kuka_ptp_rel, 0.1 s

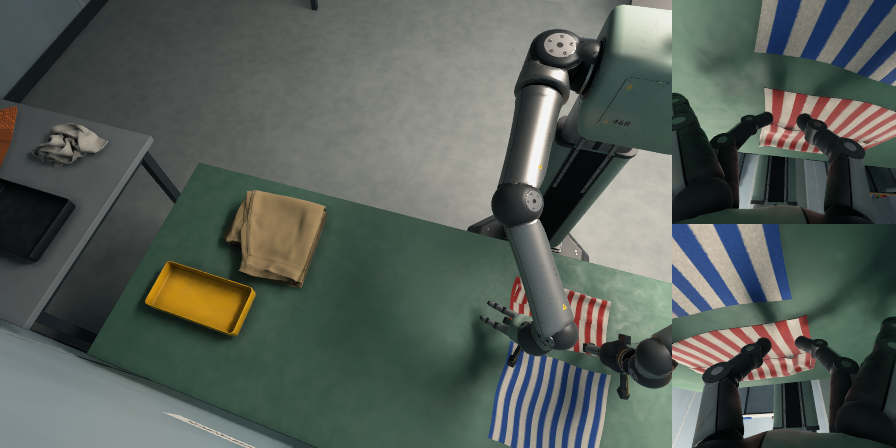R joints 81 5 -123 52 -69 32 -122, 522 -96 34, -39 6 -92, -17 -99 0, 27, tips 0 -24 144, 23 102 130, 0 21 146, -23 100 132. L joints 83 7 -125 57 -67 33 -118, 514 104 38, -39 -6 -92, 17 -99 0, 27, tips 0 24 145, 23 -102 130, 0 -20 146, -23 -101 130. Torso joints 822. Base. Camera 951 -360 1280, -41 -24 -88, -34 94 -10

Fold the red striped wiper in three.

R: PTP_REL {A1 -0.61, A2 -0.84, A3 -0.80, A4 -1.85, A5 0.29, A6 0.77, A7 -0.68}
R: GRIP(27.9)
R: SET_thumb({thumb_x 0.0, thumb_y -2.8, thumb_z 0.8})
R: SET_index({index_x 0.0, index_y 1.3, index_z -0.5})
R: SET_middle({middle_x 0.0, middle_y 4.1, middle_z 1.7})
L: PTP_REL {A1 -0.63, A2 -0.71, A3 -0.52, A4 -1.42, A5 0.33, A6 0.43, A7 -0.39}
L: GRIP(26.8)
L: SET_thumb({thumb_x 0.0, thumb_y 4.3, thumb_z 0.8})
L: SET_index({index_x 0.0, index_y -1.8, index_z -1.7})
L: SET_middle({middle_x 0.0, middle_y -7.7, middle_z 2.4})
L: SET_ring({ring_x 0.0, ring_y -1.3, ring_z -1.7})
